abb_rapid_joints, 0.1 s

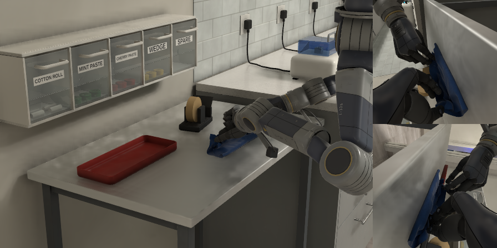R joints 66 40 -126 113 -24 -36 -5, 445 -25 893, 85 -8 -52, 13 99 6, 0, tips 14 38 126, 24 48 125, 6 48 125, -10 43 56, -22 42 51. L joints 94 38 -116 113 64 -31 -99, 458 111 908, 83 -9 -56, 6 100 -7, 20, tips 15 -29 124, 24 -65 125, 6 -65 125, -10 -41 63, -21 -39 58. Torso joints 607. Base. Camera -152 1496 1443, 44 -84 -31, -89 -46 -1
T_ROB_R: MoveAbsJ [66.2,39.9,-126.4,112.9,-23.9,-35.7,-4.9], vmax, fine, tool0;
T_ROB_R: g_MoveTo 0.0;
T_ROB_R: Set_thumb [14.2,38.4,125.6];
T_ROB_R: Set_index [23.7,47.7,124.8];
T_ROB_R: Set_middle [6.5,48.2,125.4];
T_ROB_R: Set_ring [-10.0,43.2,55.9];
T_ROB_R: Set_little [-21.8,41.8,51.2];
T_ROB_L: MoveAbsJ [94.0,38.2,-116.3,112.7,64.3,-31.4,-98.6], vmax, fine, tool0;
T_ROB_L: g_MoveTo 20.3;
T_ROB_L: Set_thumb [15.3,-29.4,124.0];
T_ROB_L: Set_index [24.2,-64.6,125.3];
T_ROB_L: Set_middle [6.5,-64.8,124.9];
T_ROB_L: Set_ring [-9.8,-40.9,63.2];
T_ROB_L: Set_little [-21.2,-38.7,58.4];
Set_torso [607.3];
Set_base [0.0,0.0,0.0];

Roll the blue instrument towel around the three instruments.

T_ROB_R: MoveAbsJ [66.1,39.9,-126.3,112.9,-23.9,-35.6,-4.9], vmax, fine, tool0;
T_ROB_R: Set_thumb [15.7,54.4,120.0];
T_ROB_R: Set_index [21.7,41.9,122.3];
T_ROB_R: Set_middle [5.7,42.6,122.5];
T_ROB_R: Set_ring [-10.0,42.8,55.8];
T_ROB_R: Set_little [-21.4,41.8,51.2];
T_ROB_L: MoveAbsJ [82.9,38.4,-102.2,112.4,64.7,-45.3,-87.7], vmax, fine, tool0;
T_ROB_L: g_MoveTo 20.8;
T_ROB_L: Set_thumb [15.4,-28.7,123.9];
T_ROB_L: Set_index [24.1,-64.5,125.0];
T_ROB_L: Set_middle [6.6,-64.4,124.8];
T_ROB_L: Set_ring [-9.8,-40.8,64.5];
T_ROB_L: Set_little [-21.2,-38.7,59.8];
Set_base [-0.1,0.2,0.0];
